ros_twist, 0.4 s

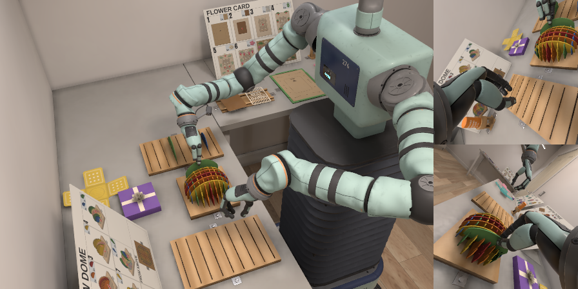R 508 -57 103, 2 26 -96, 15 95 26, 0, tips 13 32 105, 15 42 105, 5 37 55. L 486 227 170, 0 0 -100, -88 48 0, 13, tips 13 -26 104, 18 -52 105, 3 -52 105. Base. Camera 721 828 972, -22 -72 -66, -94 33 -4

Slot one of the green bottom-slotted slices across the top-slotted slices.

right_twist: {linear: {x: 0.000, y: 0.003, z: -0.046}, angular: {x: 0.19, y: 0.04, z: 0.00}}
right_gripper: {position: 0.000}
right_thumb: {thumb_x: 0.000, thumb_y: 0.000, thumb_z: 0.000}
right_index: {index_x: 0.000, index_y: 0.000, index_z: 0.000}
right_middle: {middle_x: 0.000, middle_y: 0.000, middle_z: 0.000}
left_twist: {linear: {x: 0.000, y: 0.000, z: 0.000}, angular: {x: 0.00, y: 0.00, z: 0.00}}
left_gripper: {position: 0.014}
left_thumb: {thumb_x: 0.000, thumb_y: 0.000, thumb_z: 0.000}
left_index: {index_x: 0.000, index_y: 0.000, index_z: 0.000}
left_middle: {middle_x: 0.000, middle_y: 0.000, middle_z: 0.000}
cmd_vel: {linear: {x: 0.000, y: 0.000}, angular: {z: 0.000}}
